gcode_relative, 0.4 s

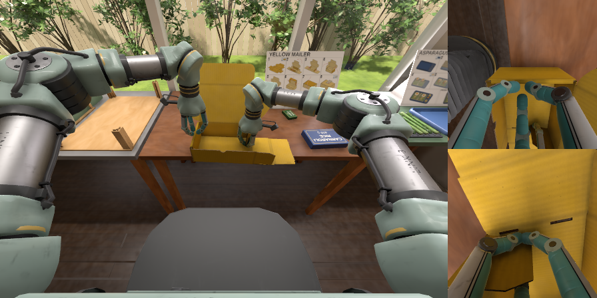R 580 -104 761, 2 1 -100, -68 73 -1, 0, tips 0 -7 145, 5 2 145, -9 3 146. L 552 116 859, 0 6 -100, 89 45 3, 11, tips 0 13 147, 11 -6 147, -13 -8 147. Base. Head 0 46. Camera 102 1 1224, 69 0 -72, 0 -100 0

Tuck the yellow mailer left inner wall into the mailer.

T1 G91 G1 X0.0 Y0.0 Z0.0 A0.0 B0.0 C0.0 S11.2
T2 G91 G1 X1.8 Y-1.1 Z-20.3 A0.2 B0.2 C0.1 S0.0
T2 M100 (thumb) 0.0 -6.1 0.1
T2 M100 (index) -4.2 2.4 -0.3
T2 M100 (middle) 5.3 2.4 0.2
